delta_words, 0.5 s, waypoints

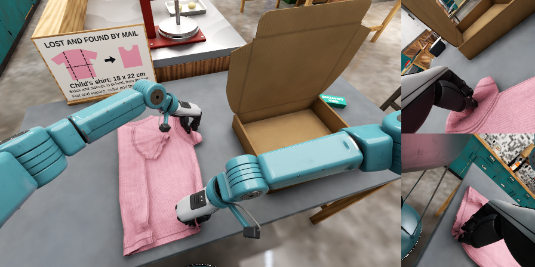R -15 538 137, 2 100 -1, -100 2 -8, 0, tips 15 37 125, 22 51 126, 5 51 125. L -34 536 437, 0 100 0, -87 1 -49, 0, tips 16 -39 126, 22 -53 126, 3 -48 125. Base. Head 0 52. Camera 555, 0 79 62, 100 0 0

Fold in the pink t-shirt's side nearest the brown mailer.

R left 3 up 10 near 2 tipnear 1 tipright 6t503529489i498482492m499492496 L left 10 up 29 near 2 tipaway 1 tipright 4t501472488i498519492m501508496 B500500500 E501500
